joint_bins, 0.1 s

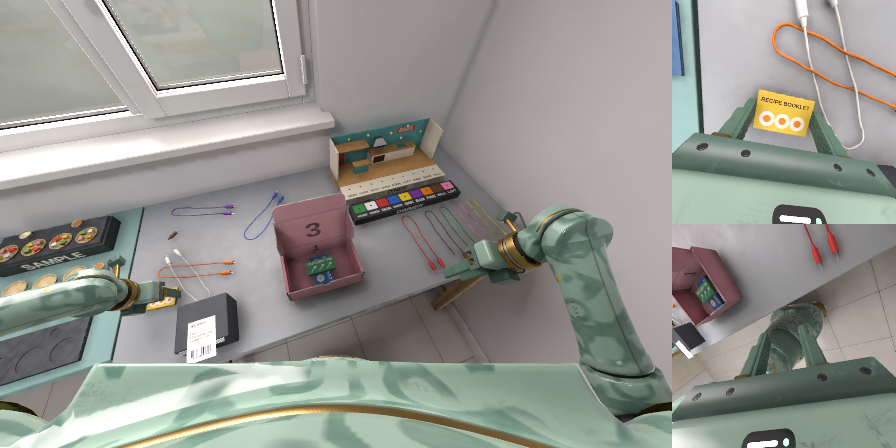R joints -3 33 7 127 110 -134 74, 315 -278 169, 7 38 -92, 2 -92 -38, 40. L joints 22 80 -69 98 58 -37 63, 311 497 14, 26 6 -96, 23 -97 1, 74. Torso joints 426. Base. Head 0 54. Camera 111 0 653, 58 0 -81, 0 -100 0

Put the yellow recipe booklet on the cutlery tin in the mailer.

128 128 128 128 128 128 128 93 127 129 128 129 126 128 130 162 128 128 128 128 128 128
